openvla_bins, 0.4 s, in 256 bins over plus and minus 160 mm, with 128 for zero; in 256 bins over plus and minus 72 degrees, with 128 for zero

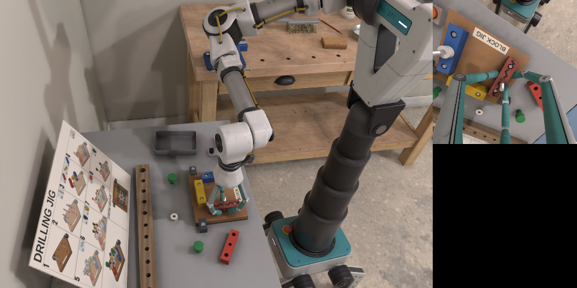R 23 193 1085, -5 70 72, 18 71 -68, 27, tips 0 -23 199, 15 11 198, -15 11 198. Camera 944, 5 -70 -72

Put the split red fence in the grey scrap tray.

129 121 121 130 128 128 17 128 128 128 129 127 128 127 128 128
